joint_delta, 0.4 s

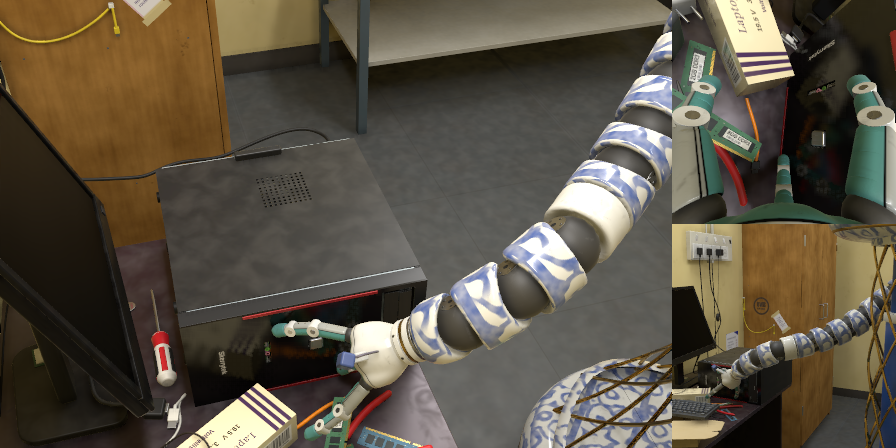R joints -71 18 -5 6 -59 -20 155, 501 602 75, 75 27 -60, 48 -85 22, 142, tips 0 -82 147, 71 41 147, -71 40 148. Torso joints 639. Camera 132 1189 938, 38 -66 -65, -87 -49 0

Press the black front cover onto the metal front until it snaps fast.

R445534522448471515622500t500499500i500501500m499503498
